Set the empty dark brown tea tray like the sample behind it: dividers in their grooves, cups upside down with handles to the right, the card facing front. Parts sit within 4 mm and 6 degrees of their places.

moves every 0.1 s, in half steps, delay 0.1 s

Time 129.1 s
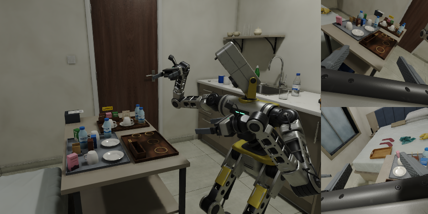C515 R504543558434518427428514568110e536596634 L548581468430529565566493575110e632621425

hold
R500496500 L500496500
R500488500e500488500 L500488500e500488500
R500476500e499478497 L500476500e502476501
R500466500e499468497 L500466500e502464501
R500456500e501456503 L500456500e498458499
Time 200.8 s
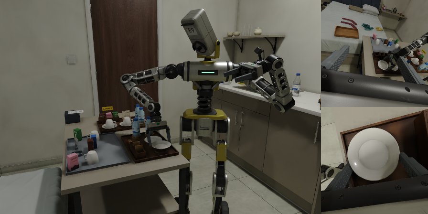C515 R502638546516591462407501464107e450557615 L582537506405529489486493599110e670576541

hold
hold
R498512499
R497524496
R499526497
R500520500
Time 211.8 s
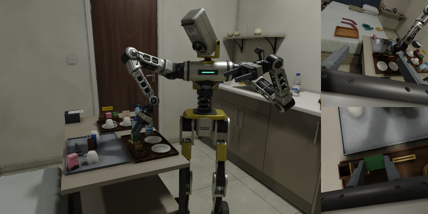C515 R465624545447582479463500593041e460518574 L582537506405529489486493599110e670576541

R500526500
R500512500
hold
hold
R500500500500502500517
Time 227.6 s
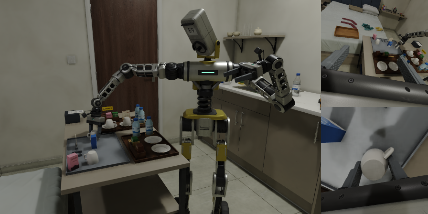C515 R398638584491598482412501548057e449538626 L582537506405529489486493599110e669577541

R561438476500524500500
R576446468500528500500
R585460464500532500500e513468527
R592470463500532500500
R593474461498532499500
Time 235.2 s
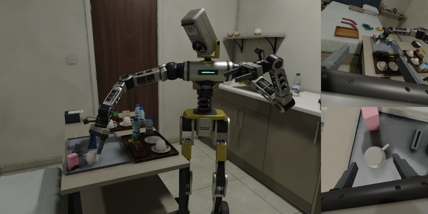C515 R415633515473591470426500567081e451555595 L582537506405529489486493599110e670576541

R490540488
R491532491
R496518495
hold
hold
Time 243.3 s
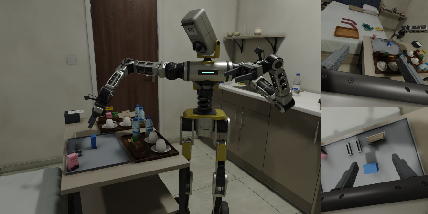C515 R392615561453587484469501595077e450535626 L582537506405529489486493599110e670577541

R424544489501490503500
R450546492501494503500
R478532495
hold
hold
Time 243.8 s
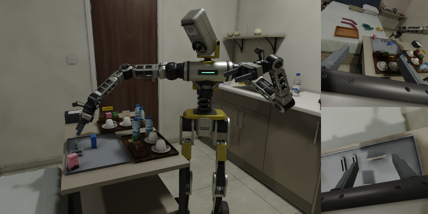C515 R380623559452586482464500593077e448541617 L582537506405529489486493599110e670576541

hold
hold
R501500498
R501500498
R502502496
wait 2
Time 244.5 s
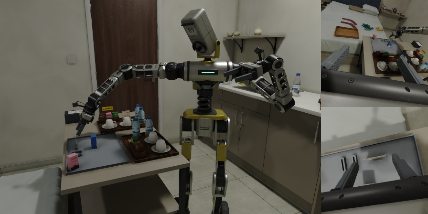C515 R380623559452586481464500593077e448542617 L582537506405529489486493599110e670577541

hold
R496520500
R489540499
R486550497
R484546496500502500500
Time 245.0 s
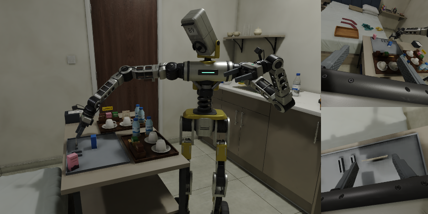C515 R379629558452586481464500593077e448544614 L582537506405529489486493599110e670577541

R484538496
R487530495
R490518497
hold
hold
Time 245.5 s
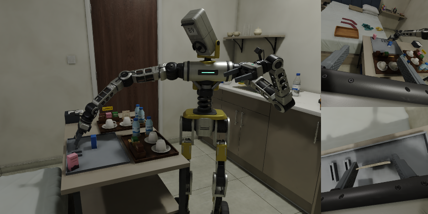C515 R375637558452586482465500594077e448551607 L582537506405529489486493599110e670577541

R501498498500500500477
hold
hold
hold
hold
R500500500500500500494
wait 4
R499500502
hold
R499500502
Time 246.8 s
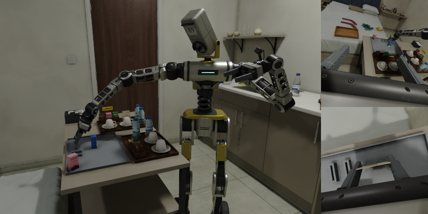C515 R375636557452586482465500594059e449551607 L582537506405529489486493599110e670577541

hold
hold
R500478500
R502454501
R506428501
R517416502
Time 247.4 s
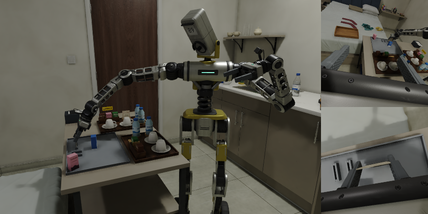C515 R375632558452586482465500594059e448548610 L582537506405529489486493599110e669576541

R541418504
R567430506501498498500
R588452508e512456563
R601472511499500497500e515466558
R607490512
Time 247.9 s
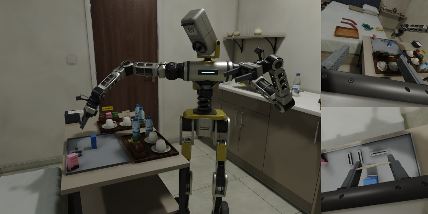C515 R392612559452586482464500593059e450533628 L582537506405529489486493599110e669577541

R609502513
R609512513
R607520512502500496500
R605528511
R605530511
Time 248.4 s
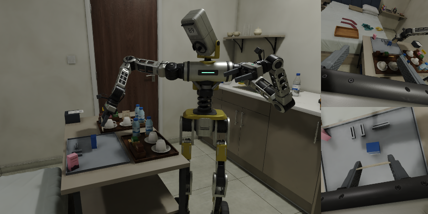C515 R421613563453586482465500594059e453529634 L582537506405529489486493599110e669577541

R605528511501498498500
R604528510
R596538510501500498500
R584548508
R561552505499500497500
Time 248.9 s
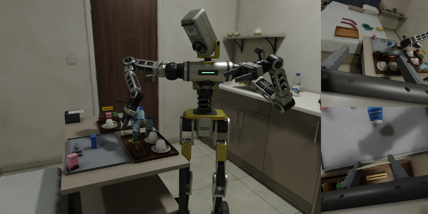C515 R448622565454587482464500593059e450533628 L582537506405529489486493599110e669577541

R537548504
R517530502
hold
hold
hold
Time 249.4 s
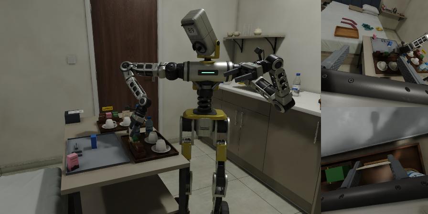C515 R455630566455587482464501593059e449538623 L582537506405529489486493599110e669577541

hold
hold
R498498499
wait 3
R499504497508500502500
R500506496513500505500
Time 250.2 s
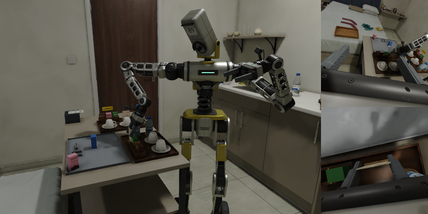C515 R455630566454587483464500593059e449538622 L582537506405529489486493599110e669577541

R500506496
R499506497504500502500
R497504501
R500504500
R504504502
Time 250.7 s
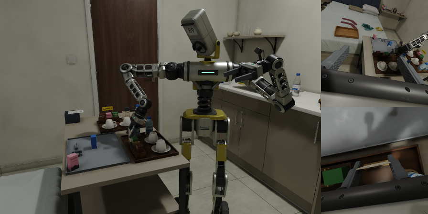C515 R455632565453587488464494593059e448541620 L582537506405529489486493599110e669577541

R507502504
R502500501
R493502496
R497502496
R504502497
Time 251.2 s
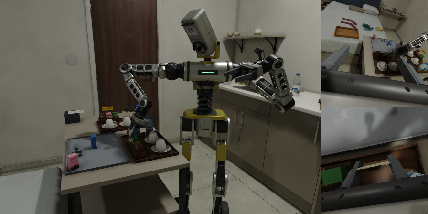C515 R455632565453588488464494593059e448541619 L583537506405529489486493599110e669577541

R504502497497500501500
R501504498495500497500
R497504501491500495500
R496506503490500497500
R498504504494500499500
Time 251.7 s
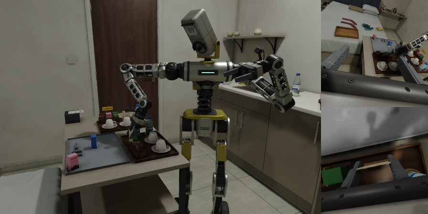C515 R455633565454588485464498593059e448540620 L582537506405529489486493599110e669577541

hold
hold
hold
hold
R500508500
R500516500
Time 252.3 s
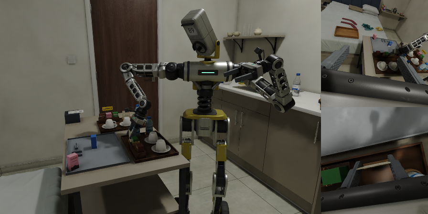C515 R455634566455587482464500593059e448540621 L582537506405529489486493599110e669577541

hold
R500504500
hold
hold
R499500502500500500517
hold
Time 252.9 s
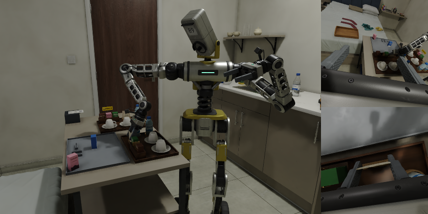C515 R455636566455587482464500593076e448541620 L582537506405529489486493599110e669577541

hold
hold
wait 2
R510478503
R518452505
R507430495499496502500
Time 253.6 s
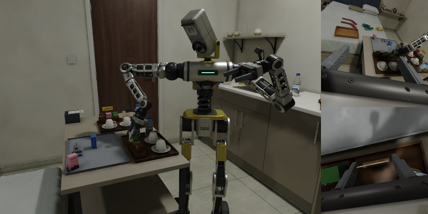C515 R457631566455587482464500593076e449538622 L582537506405529489486493599110e669577541

R485424476498492504500
R459440453497488505500
R440460434495486509495e501504503
R431476425495484509500e497516494
R429484421495482509492
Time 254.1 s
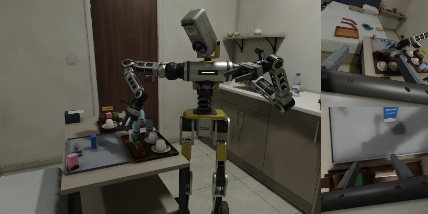C515 R445617553452584474454501589071e450536626 L582537506405529489486493599110e669576541

R427490420495482509500
R427492420494484511492
R429492421493484510500
R429492421493482510495
R429494421494482508500
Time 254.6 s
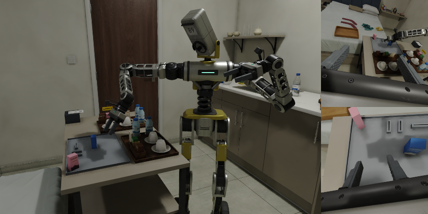C515 R426614532450578462440500580050e448541617 L582537506405529489486493599110e670577541

R427496420494484508500
R428498419494484508500
R430502419491482509500
R432514423491482509500
R437526430494486508500
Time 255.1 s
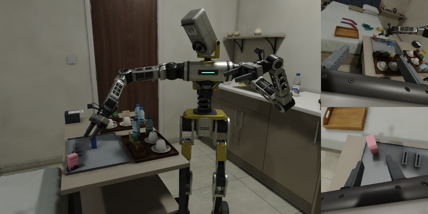C515 R406615510452572450428501569050e448549603 L582537506405529489486493599110e670576541

R453540448495490504500
R472546467496494503500
R489532487
hold
hold
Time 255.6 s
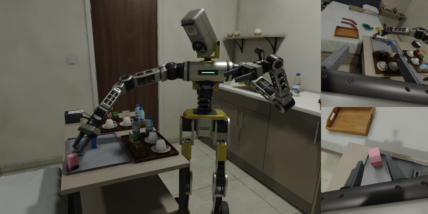C515 R399622502453569445424500566050e451555593 L582537506405529489486493599110e670576541

R500502500
hold
hold
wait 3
R501502503
hold
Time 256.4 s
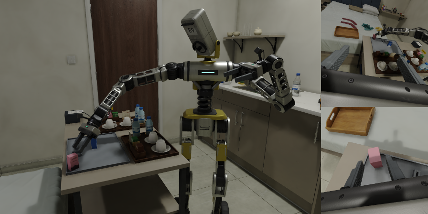C515 R399623502453570446425500566050e451556592 L582537506405529489486493599110e669577541

hold
hold
R493516492500498500500
R484532483
R482540479500498500500
R482538479
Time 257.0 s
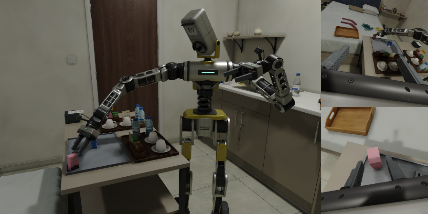C515 R397627500454570445424501565050e454560587 L582537506405529489486493599110e669577541

R484530483
R486522484
R492512489
R497506496
hold
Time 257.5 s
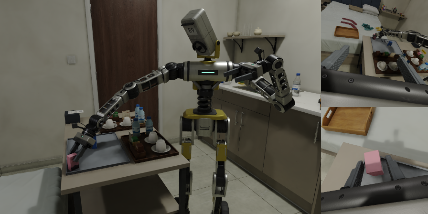C515 R394633496454569445424501564050e460565578 L582537506405529489486493599110e670577541

R500500500500500500477
hold
hold
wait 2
R500498500500500500497
hold
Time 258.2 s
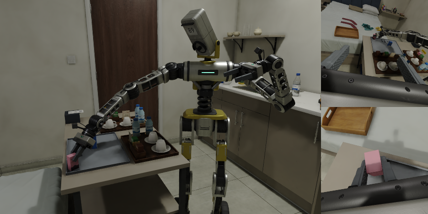C515 R394634496454569445424501564029e460565578 L582537506405529489486493599110e670577541

hold
hold
R504474502500496500500
R514450508500492500500
R535438519500484500500
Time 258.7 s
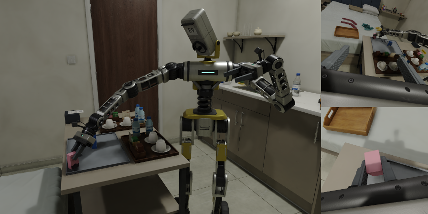C515 R395628496455569444422500562029e456561583 L582537506405529489486492599110e669577541

R558440527500474500500
R577446534500468500500
R591458542500462500500
R600468546500460500500
R603470546500460500500
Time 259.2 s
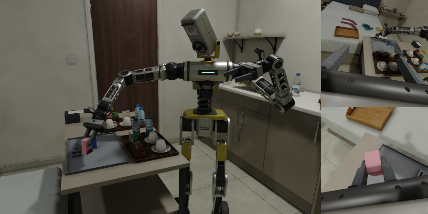C515 R416615506473569433407500537029e448547607 L582537506405529489486493599110e669577541

R603472546500460500500
R602474547499460497500
R601476549501460498500
R602478547500458500500e506472553
R602478547500458500500e510476549
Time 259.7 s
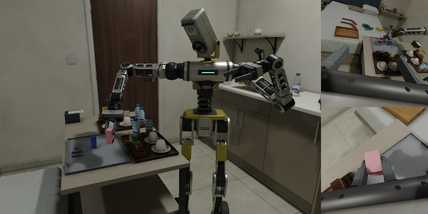C515 R443608519499570428400500501029e449537623 L582537506405529489486492599110e669577541

R601480549498460499500e511480547
R599490548500460500500e511486540
R595502546500462500500
R576522536500470500500
R549540524500482500500
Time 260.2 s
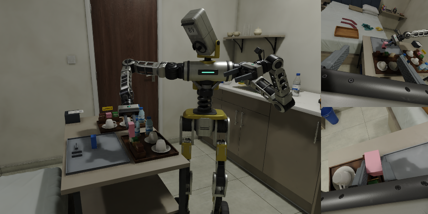C515 R467607532523569432405500468029e451534632 L583537506405529489486493599110e670576541

R526534511501490498500
R510516503
hold
hold
R499514497
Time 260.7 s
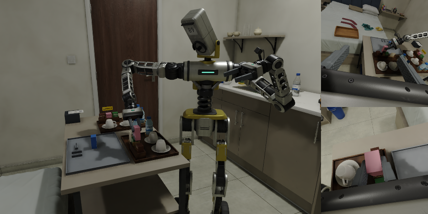C515 R471612533526569433407500464029e451535631 L582537506405529489486493599110e670576541

R500528496
R499536497
R500538500
R500538500
R500540500
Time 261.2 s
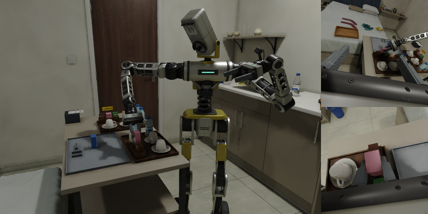C515 R471621533526569433407501464029e449538626 L582537506405529489486493599110e670576541

R500546500
R500548500
R500538500
R497526501
R497514501
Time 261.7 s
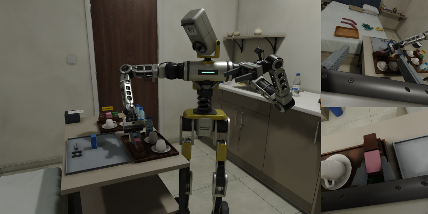C515 R471632533526570433407500464029e448543620 L582537506405529489486493599110e670576541

hold
hold
hold
R502502501500500500517
hold
R499500502
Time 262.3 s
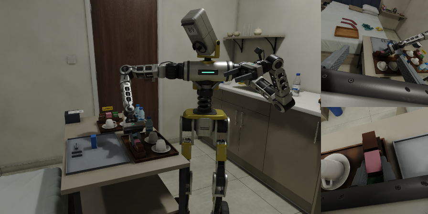C515 R471633533526570433407501464046e448543620 L582537506405529489486493599110e670576541

hold
hold
hold
R496484512498500499500
R491470525
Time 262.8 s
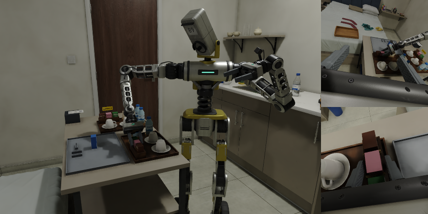C515 R471632533526569433407500464046e448543620 L582537506405529489486492599110e670576541

R487456534500504500500
R486436535502510501500
R480424546502516501500
R472430565502526501500
R464444581502532501526
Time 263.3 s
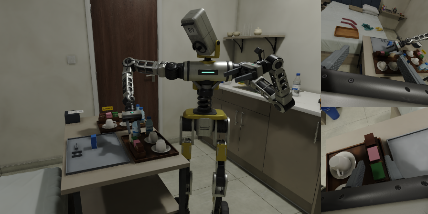C515 R466616544519570431404500473046e452532634 L582537506405529489486492599110e670576541

R461456590503536499500
R459460594503538499540
R458464596503538499527
R464470585503532499500
R479484548503518499500
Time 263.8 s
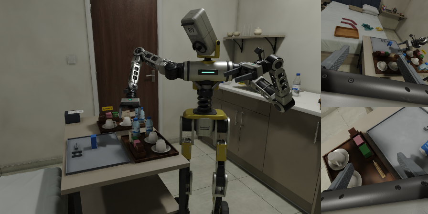C515 R455605569495572431400500507099e468516656 L582537506405529489486493599110e670576541

hold
Re495490488
hold
Re498492492
hold
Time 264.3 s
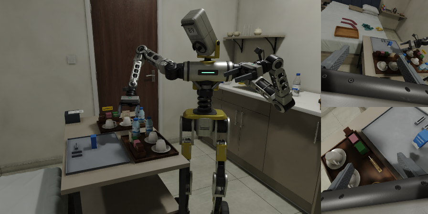C515 R454603573492572431401501512099e473512658 L582537506405529489486493599110e669577541

R500500500e498494495
Re497492494
hold
hold
Re498494495
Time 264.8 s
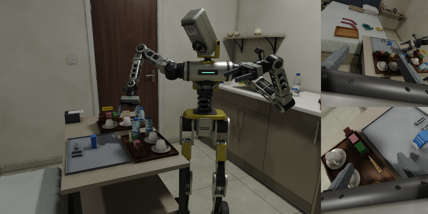C515 R454603573492572431401500512099e473511657 L582537506405529489486493599110e670576541

hold
Re498492492
hold
Re498492492
R492494519500508500511
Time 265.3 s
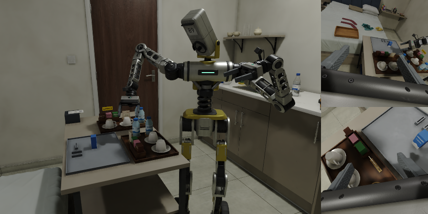C515 R454603573492572431401500512099e472509656 L582537506405529489486493599110e669577541

R476482558502522501500e542466520
R468476581503530499500e558458527
R474484570503526499500e547472518
R480496550501518498500e528480508
R481498544501516498500e509468482
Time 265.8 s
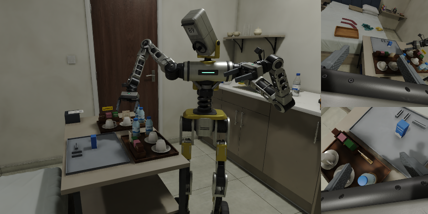C515 R448600588479573435405500531110e482502660 L583537506405529489486493599110e669577541

R481504544503516499500e500470475
R481526540502514501500e498514508
R487542529500510500500e499546536
R494530515500506500500e499536527
Re500512509
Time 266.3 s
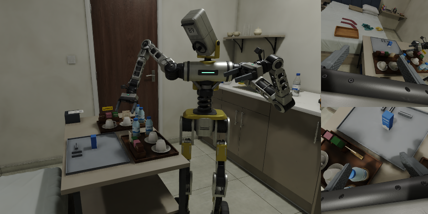C515 R443606598472574439409501542110e483504661 L582537506405529489486493599110e669577541

hold
hold
hold
hold
hold
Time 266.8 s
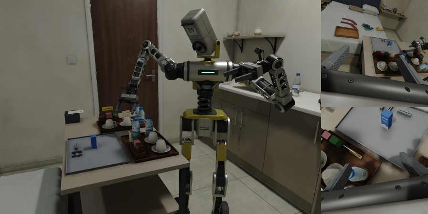C515 R444606598472574439410500543110e483504662 L582537506405529489486493599110e670577541

hold
hold
hold
hold
hold
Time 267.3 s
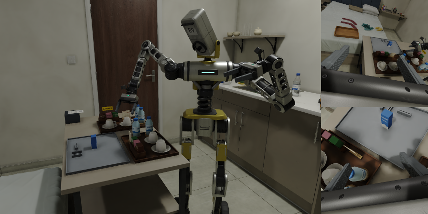C515 R444606598472574439410500543110e483504662 L582537506405529489486493599110e670577541

done
